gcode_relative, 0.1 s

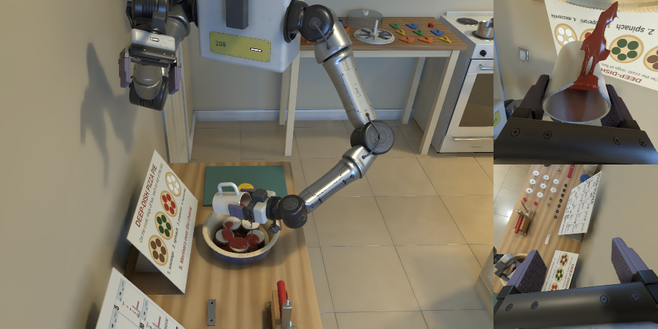R 609 22 637, 64 31 -70, 69 -63 35, 94. L 409 139 182, -6 -98 -19, 100 -6 0, 70. Base. Camera 1296 525 1044, -74 -30 -60, -39 92 1

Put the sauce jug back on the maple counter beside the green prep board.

T2 G91 G1 X-2.8 Y1.2 Z-0.5 A-0.4 B0.0 C0.0 S57.6
